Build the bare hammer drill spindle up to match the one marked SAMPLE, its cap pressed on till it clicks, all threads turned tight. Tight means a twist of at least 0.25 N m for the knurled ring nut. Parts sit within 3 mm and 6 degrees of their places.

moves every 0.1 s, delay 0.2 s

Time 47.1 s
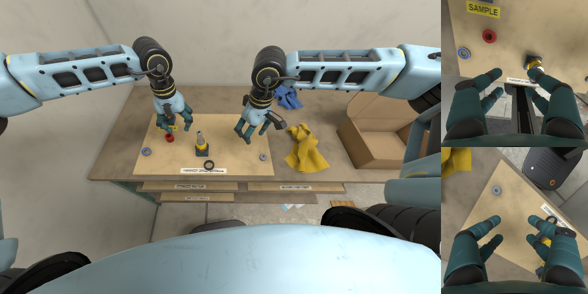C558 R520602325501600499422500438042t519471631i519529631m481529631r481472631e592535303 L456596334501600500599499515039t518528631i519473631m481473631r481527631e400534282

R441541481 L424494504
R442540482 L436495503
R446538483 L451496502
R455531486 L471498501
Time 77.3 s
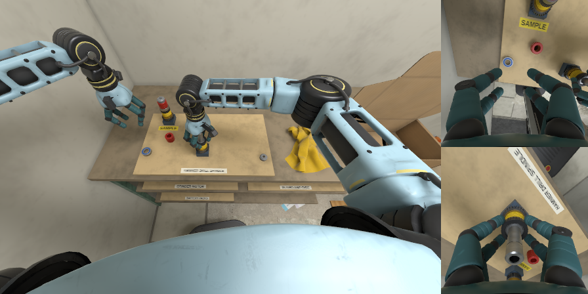C558 R480618333501600500447500415029t519478630i519523630m481524631r481476631e554555314 L424594337500600500599500515039t518528631i519473631m481473631r481527631e387536270

R501500499500428500500t499498500i500502500r500499500
R501500499500428500500t499498501i500502501m500501500r500499500
R501499499500428500500r500499500
R501499499500428501500r500499500
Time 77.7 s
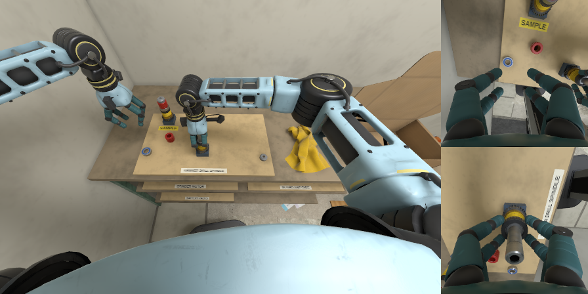C558 R480618333501600500517500401031t519476630i519524630m481525631r481476631e554555314 L424594337500600500599500515039t518528631i519473631m481473631r481527631e387536270

R501499499500429501500t500499500
R501499499500429501500
R501499499500429500500
R501499499500428500500
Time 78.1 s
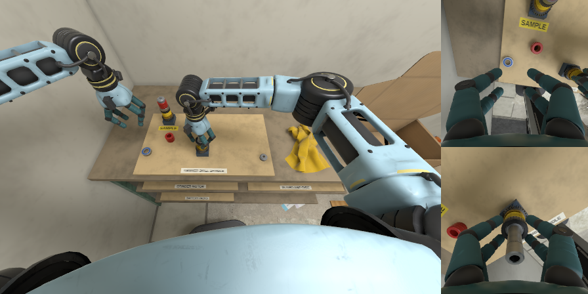C558 R480618333500600500584500446035t518475631i519526631m481526631r481475631e554554314 L424594337500600500599500515039t518528631i519473631m481473631r481527631e387536270

R501500499500428500500
R501500499500428501500
R501500499500429501500
R502499499500429501500
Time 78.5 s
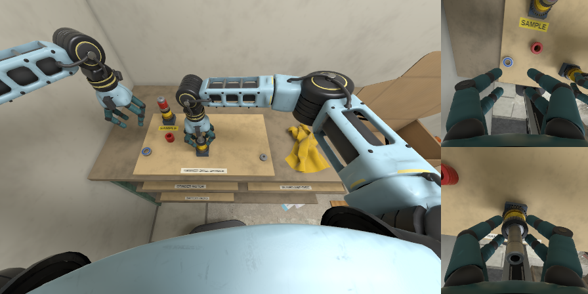C558 R480618333500600500597500526036t518474631i519526631m481526631r481474631e554554314 L424594337500600500599500515039t518528631i519473631m481473631r481527631e387536270

R502499499500429500500
R501499499500428500500
R501500500500428500500
R501500500500428500500
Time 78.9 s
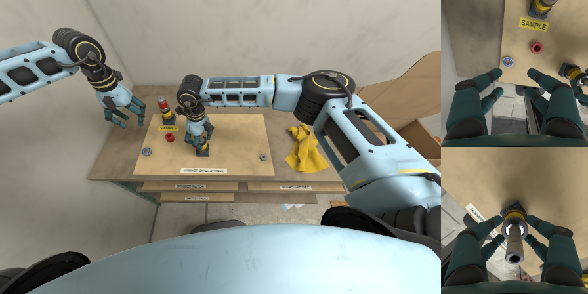C558 R480618333500600500536500593036t518474631i519526631m481526631r481474631e554553314 L424594337500600500599500515039t518528631i519473631m481473631r481527631e387536270

R501500499500428500500
R501499499500429500500
R501499499500432500500
R501499499500452500500
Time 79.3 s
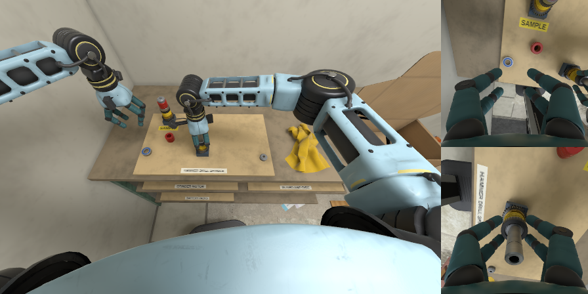C558 R480618333500600500455500589036t518474631i519526631m481526631r481474631e554553314 L424594337500600500599500515039t518528631i519473631m481473631r481527631e387536270

R501499499500474500500
hold
Rt500505500i500495500m500495500r500505500
hold
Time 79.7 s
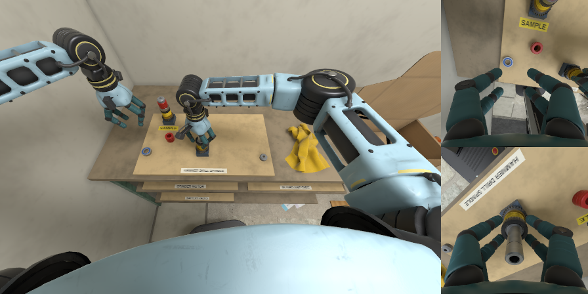C558 R480618333500600500417500555036t518474631i519526631m481526631r481474631e554553314 L424594337500600500599500515039t518528631i519473631m481473631r481527631e387536270

Ri500495500
Rt500505500i500495500m500495500r500501500
Rt500501500i500498500m500499500r500502500
Rt500505498i500491497m500492497r500509497
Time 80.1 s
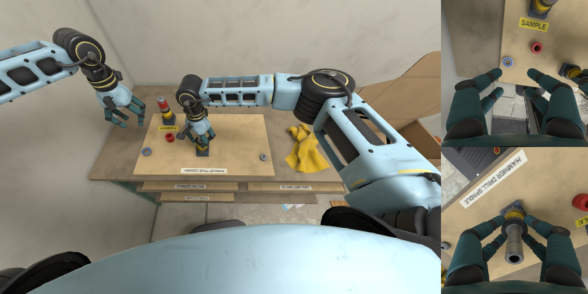C558 R480618333500600500416500555026t518479631i519522632m481522631r481477631e554553314 L424594337500600500599500515039t518528631i519473631m481473631r481527631e387536270

Rt500509497i500484494m500485495r500517495
Ri500485495m500486495r500515495
R501499499500503500500
R501499499500523500500t500508497i500485495m500486495r500515495
R501499499500545501500t500509497m500485495r500516495
R501499499500562501500i500484494r500516494
R501499499500569500500t500510496i500482493m500483493r500518493
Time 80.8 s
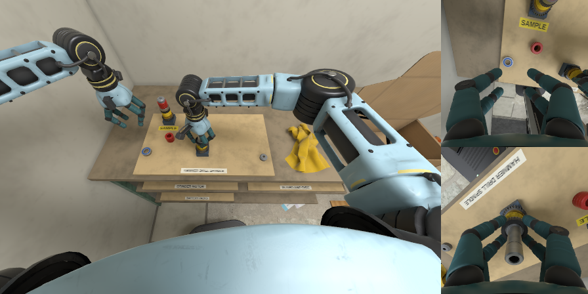C558 R480618333501600500424501565023t519480630i519520631m481520630r481479631e554553314 L424594337500600500599500515039t518528631i519473631m481473631r481527631e387536270

R501499499500571500500m500482493r500519493
R501499499500572500500
R501499499500572500500e500498500
R501499499500572500500
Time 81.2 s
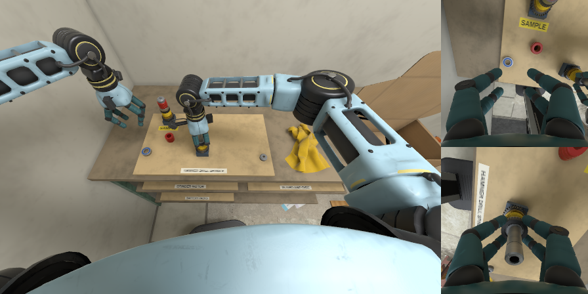C558 R480618333500600499482501598022t519481630i519519631m481520630r481480630e554553314 L424594337500600500599500515039t518528631i519473631m481473631r481527631e387536269

R501499499501572500500
R501499499501571500500
R501499499501571500500
R501499499500572500500
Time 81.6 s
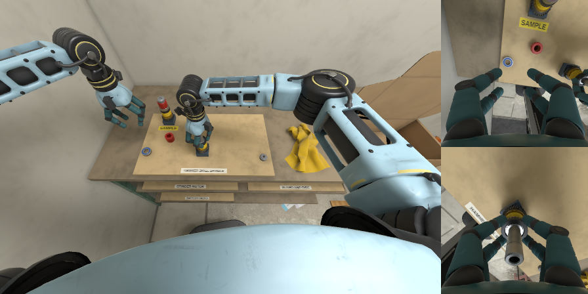C558 R480618333500600500561500579022t519481630i519519631m481519630r481480630e554553314 L424594337500600500599500515039t518528631i519473631m481473631r481527631e387536269

R501499499500572500500
R501499499500572500500
R501499499500572500500
R501499499500572500500
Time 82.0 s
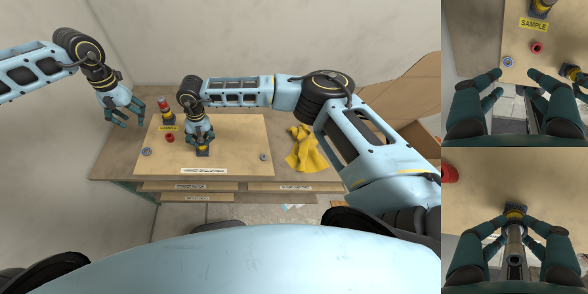C558 R480618333500600500600500508022t519481630i519519631m481519630r481480630e554553314 L424594337500600500599500515039t518528631i519473631m481473631r481527631e387536269

R501499499501572500500
R501499499501571500500
R501499499500571500500
R501499499500572500500
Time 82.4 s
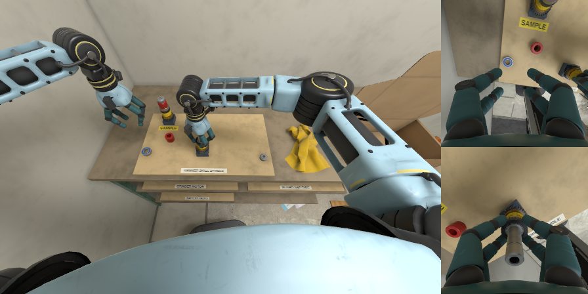C558 R480618333500600500573500432022t519481630i519519631m481519630r481480630e554554314 L424594337500600500599500515039t518528631i519473631m481473631r481527631e387536269

R501499499500572500500
R501499499500572500500
R501499499500571500500
R501499499500571500500
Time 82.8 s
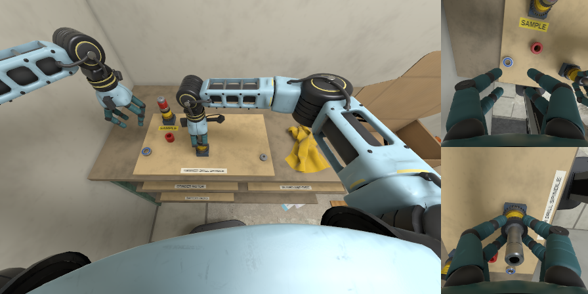C558 R480618333500600500489500401022t519481630i519519631m481519630r481480630e554555314 L424594337500600500599500515039t518528631i519473631m481473631r481527631e387536269

R501499499500572500500
R501499499500568500500t499507498i501486495m501487495r501514495
R501499499500549500500t500502500i500495499m500496499r500505499
Rt500499500i500501500m500501500r500499500
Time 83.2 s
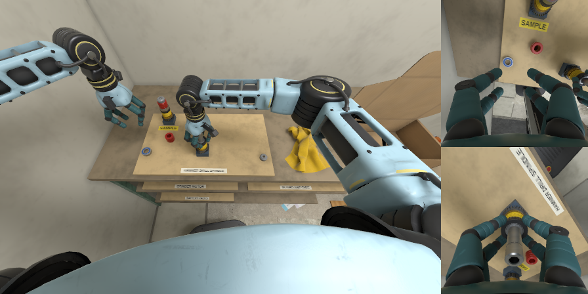C558 R480618333500600500426500433022t519481630i519519631m481519630r481480630e554556314 L424594337500600500599500515039t518528631i519473631m481473631r481527631e387536269

R501499499500510500500t500497500i500503500m500503500r500497500
Rt500497500i500503500m500503500r500497500
hold
Ri500502500
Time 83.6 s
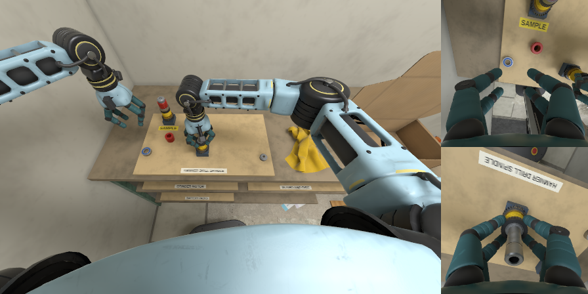C558 R480618333500600500404500471028t519478630i519522631m481522631r481477631e554557314 L424594337500600500599500515039t518528631i519473631m481473631r481527631e387536270

Ri500501500m500501500
hold
Rt500499500i500501500m500501500r500499500
Rt500498500i500502500m500502500
Rr500498500
Rt499498501
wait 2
R501500499500477500500
R501500499500453500500
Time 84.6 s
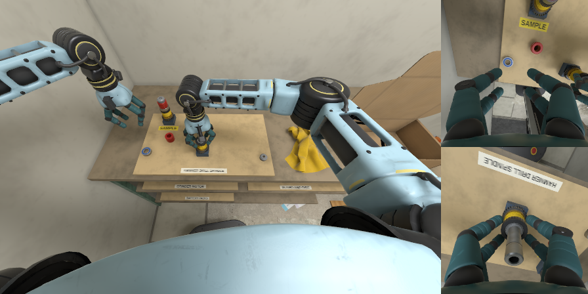C558 R480618333500600500404500471035t519474631i519526631m481525631r481474631e554557314 L424594337500600500599500515039t518528631i519473631m481473631r481527631e387536270

R501499499500436500500
R501499499500430500500
R501499499500429500500
R501499499500429500500
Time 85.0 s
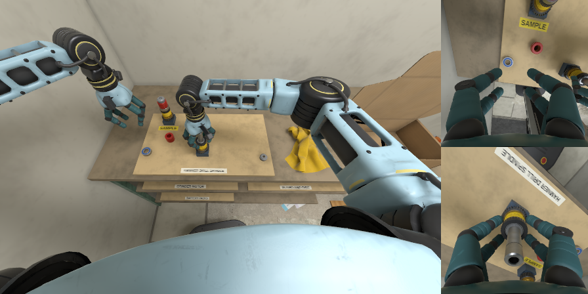C558 R480618333501600500431500428035t518474631i519526631m481525631r481474631e554556314 L424594337500600500599500515039t518528631i519473631m481473631r481527631e387536270

R501499499500429500500
R501499499500428500500
R501500499500428500500
R501500499500428500500
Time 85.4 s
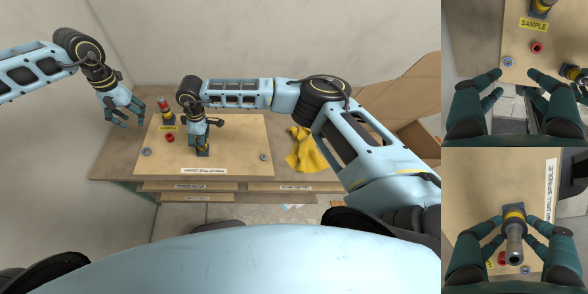C558 R480618333501600500496500400035t518474631i519526631m481525631r481474631e554555314 L424594337500600500599500515039t518528631i519473631m481473631r481527631e387536270

R501500499500429500500
R501499499500429501500
R501499499500429501500
R502499499500428501500
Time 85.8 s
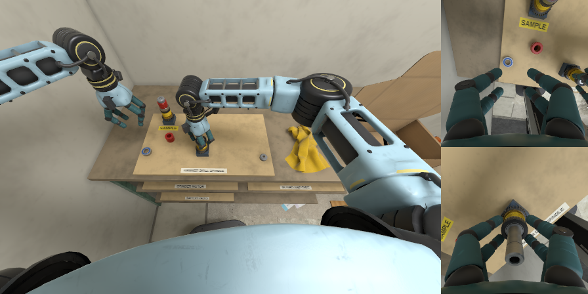C558 R480618333501600500571500430035t518474631i519526631m481525631r481474631e554555314 L424594337500600500599500515039t518528631i519473631m481473631r481527631e387536270

R502499499500428500500
R501499499500428500500
R501499500500429500500
R501500500500429501500
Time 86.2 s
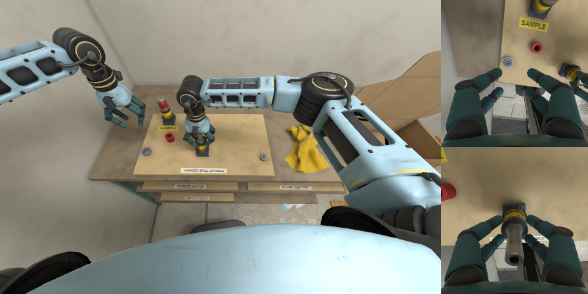C558 R480618333500600500600500506035t518474631i519526631m481525631r481474631e554554314 L424594337500600500599500515039t518528631i519473631m481473631r481527631e387536270

R501500499500428501500
R501500499500428500500
R501499499500428500500
R501499499500429500500
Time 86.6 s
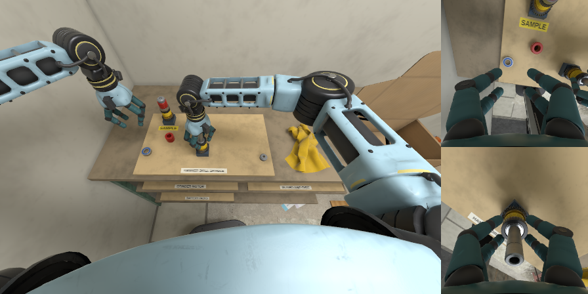C558 R480618333500600500555500584035t518474631i519526631m481525631r481474631e554554314 L424594337500600500599500515039t518528631i519473631m481473631r481527631e387536270

R501499499500429500500
R501500499500429500500
R501500499500428500500
R501499499500432500500
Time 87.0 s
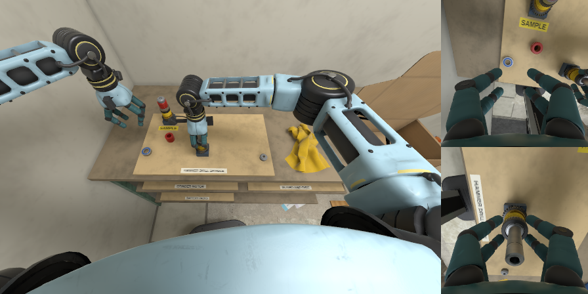C558 R480618333500600500485500599035t518474631i519526631m481525631r481474631e554553314 L424594337500600500599500515039t518528631i519473631m481473631r481527631e387536270

R501499499500451500500
hold
hold
hold
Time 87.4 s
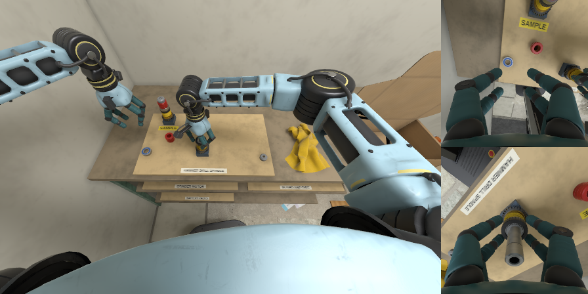C558 R480618333500600500421500561035t518474631i519526631m481525631r481474631e554553314 L424594337500600500599500515039t518528631i519473631m481473631r481527631e387536270

hold
hold
Rt500506500i500495500m500496501r500505500
hold
Rt500506500i500495500m500496500
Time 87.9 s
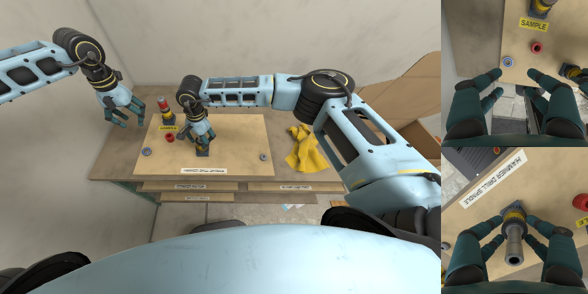C558 R480618333500600500416500555035t518474631i519526631m481525631r481474631e554553314 L424594337500600500599500515039t518528631i519473631m481473631r481527631e387536270

Rt500505500i500495500m500495500r500505500
Rt500504499i500495499m500494499r500504499
Rt500510496i500485494m500483494r500515495
Rt500517492i500475488m500474488r500525489
Rt500518492i500474488m500473487r500526488
R501499499500511501500m500473487r500526488
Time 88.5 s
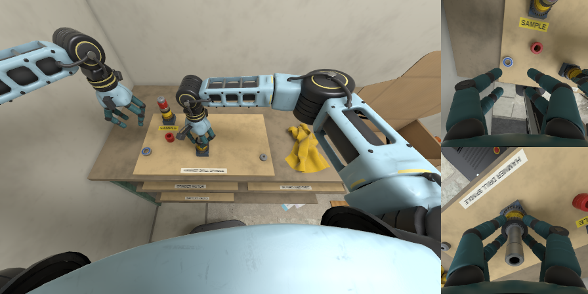C558 R480618333500600500416500555021t518481631i519519631m481520631r481480631e554553314 L424594337500600500599500515039t518528631i519473631m481473631r481527631e387536270

R501499499500532501500i500475488
R501499499500551500500r500526488
R501499499500562500500
R501499499500565500500e499499500
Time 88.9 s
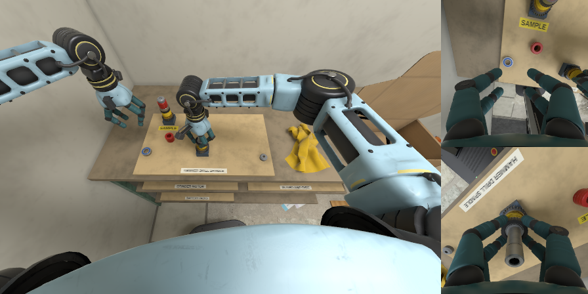C558 R480618332500600500424500565019t519483630i519518630m481519630r481481630e554553314 L424594337500600500599500515039t518528631i519473631m481473631r481527631e387536269

R501499499500566500500
R501499499500567500500
R501499499500567500500
R501499499500567500500
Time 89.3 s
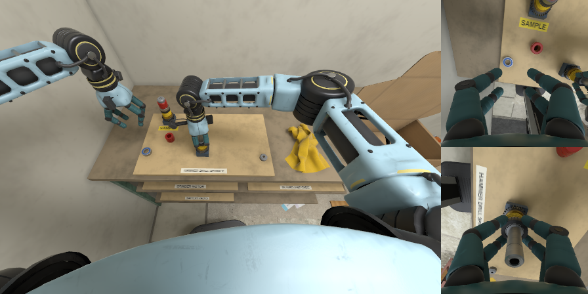C558 R480619333500600500486500599019t519483630i519518630m481519630r481481630e554553314 L424594337500600500599500515039t518528631i519473631m481473631r481527631e387536269

R502499499501567500500
R502499499501567500500
R501499499501567500500
R501499499500567501500
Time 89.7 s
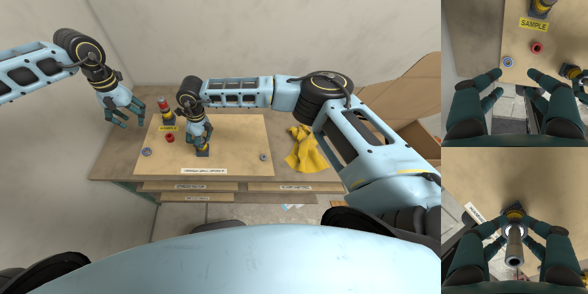C558 R480619333500600500560500580019t519483630i519518630m481519630r481481630e554554314 L424594337500600500599500515039t518528631i519473631m481473631r481527631e387536269

R501499499500567501500
R501499498500566500500
R501499498500566500500
R501499498500566500500
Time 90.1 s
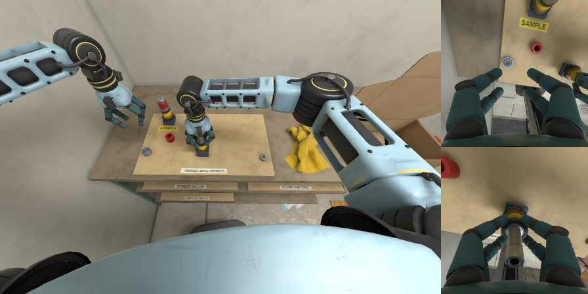C558 R480619333500600500599500515019t519483630i519518630m481519630r481481630e554554314 L424594337500600500599500515039t518528631i519473631m481473631r481527631e387536269

R501499498500567500500e499499500
R501499498500561499500
R501498499500551499500
R501498499500541500500
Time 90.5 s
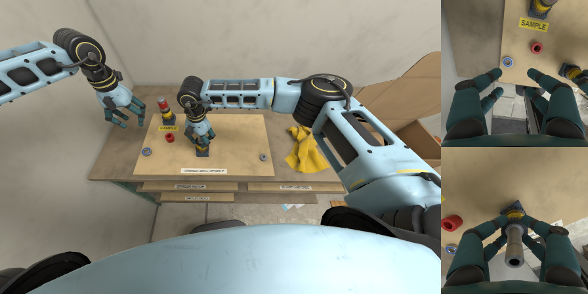C558 R480619333500600500576500435019t519483630i519518630m481519630r481481630e554555314 L424594337500600500599500515039t518528631i519473631m481473631r481527631e387536269

R501498499500535500500
R501498499500533500500
R501499499500533500500
R500498499500533500500
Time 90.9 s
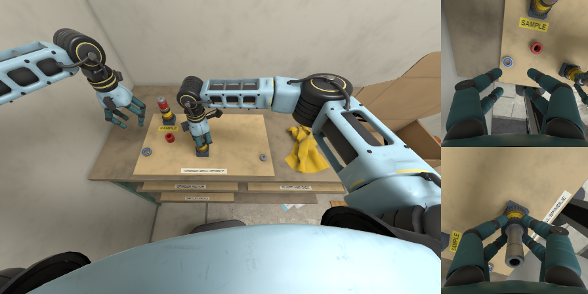C558 R480619333500600500536500407019t519483630i519518630m481519630r481481630e554555314 L424594337500600500599500515039t518528631i519473631m481473631r481527631e387536269

R500498499500533500500
R500498499500533499500
R501498499500533499500
R501498499500533500500i501474488m501473487r501526487
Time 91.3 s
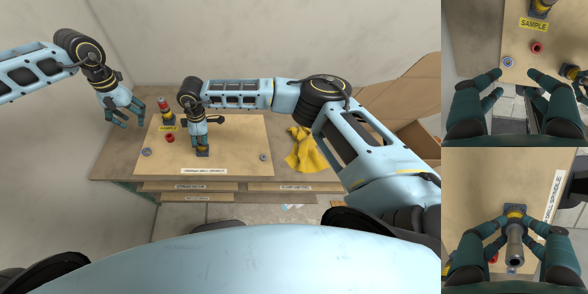C558 R480619333500600500498500400019t519483630i519518630m481519630r481481630e554555314 L424594337500600500599500515039t518528631i519473631m481473631r481527631e387536269

R501498499500533500500
R501498499500533500500i501475488m501473487r501526487
R500498499500533500500i501475488m501473487r501526488
R500498499500530500500i501475488m501473487r501526488
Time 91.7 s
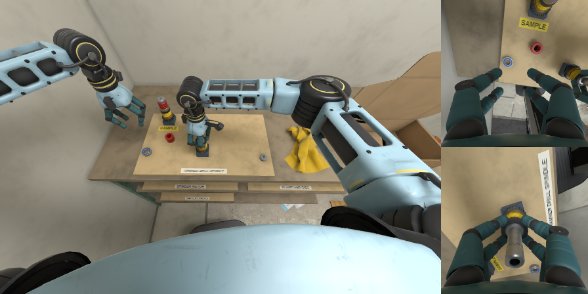C558 R480619333500600500461500408019t519483630i519518630m481519630r481481630e554556314 L424594337500600500599500515039t518528631i519473631m481473631r481527631e387536269

R500498499500523500500i501475488m501473487r501526488
R500498499500517500500i501475488m501473487r501526488
R501499499500498500500i501475488m501473487r501526488
R501499499500493500500i501475488m501473487r501525488
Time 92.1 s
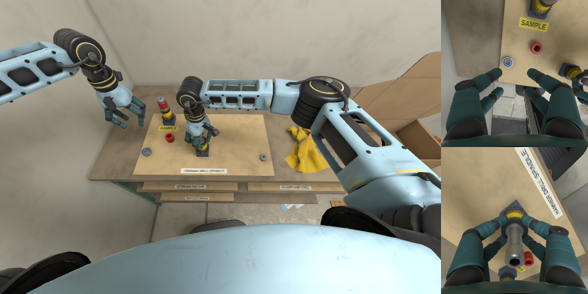C558 R480619333500600500435500424019t519483630i519518630m481519630r481482630e554556314 L424594337500600500599500515039t518528631i519473631m481473631r481527631e387536269

Ri501475488m501473487r501526488
Ri502475488m502473487r502526488
Ri502475488m502473488r502526488
Rt499512496i501480492m501479492r501520492 L501501499
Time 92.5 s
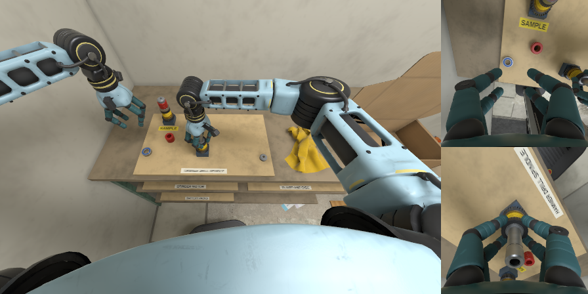C558 R480619333500600500438500421019t519483630i519518630m481519630r481481630e554556314 L424594337500600500599500515039t518528631i519473631m481473631r481527631e387536269

Rt500504499i500493498m500493498r500507498 L499511497
R501497499t500499500i500501500m500501500r500499500 L496524494
R501485499t500497500i500503500m500503500r500497500 L493541491
R501469499t500495500i500505500m500505500r500495500 L491553489
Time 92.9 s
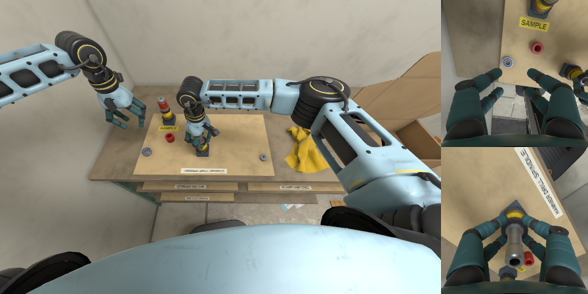C558 R480619333500600500438500421020t520482630i519519630m481520631r481481630e554556314 L423596337500600500599500515039t518528631i519473631m481473631r481527631e387537269

R503451499t499492500i500507500m500507500r500493500 L490558488
R510443498i500507500 L491557488
R528452497t499495500 L493547490
R548467495500499500500 L495535492
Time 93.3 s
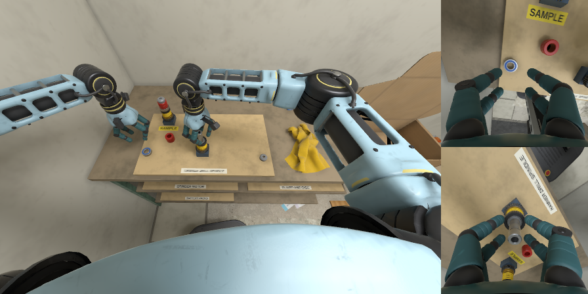C558 R480608333500600500438500422033t519475630i519525631m481526631r481475631e555553315 L420614333500600499599500515039t518528631i519473631m481473631r481527631e385543268

R566481495 L498520495
R575489494
R579492493499499499500t500499500
R579494492499498499500
